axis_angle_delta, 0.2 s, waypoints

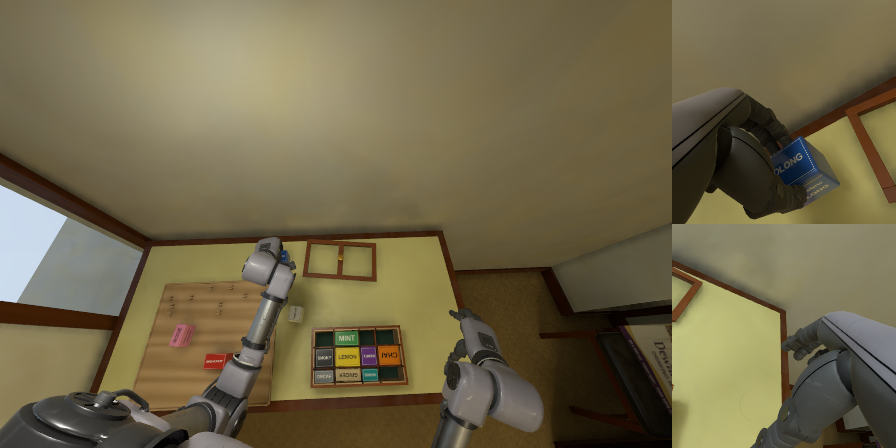R 350 -270 1103, 0 0 -100, 100 0 0, 96, tips 15 -12 123, 26 105 124, 5 106 125, -16 106 122, -40 102 103. L 418 309 1010, 0 0 -100, -87 -49 0, 39, tips 14 -19 124, 23 -73 125, 5 -73 125, -12 -43 56, -28 -40 51. Base. Camera 221 22 1783, 44 16 -88, 34 -94 0

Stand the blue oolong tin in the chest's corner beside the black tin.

right position: 0.0 0.0 0.1; rotation: -0.72 -0.57 -0.38 0.1; thumb: 0.0 0.0 0.0
left position: -0.1 0.1 0.0; rotation: 0.45 -0.02 0.89 0.4; gripper: 2.4; thumb: 0.2 -1.7 -0.4; index: -0.1 0.9 -0.1; middle: 0.0 0.9 -0.3; ring: 0.0 0.2 0.2; little: 0.0 0.1 0.1
base: -3.3 -3.0 -1.2
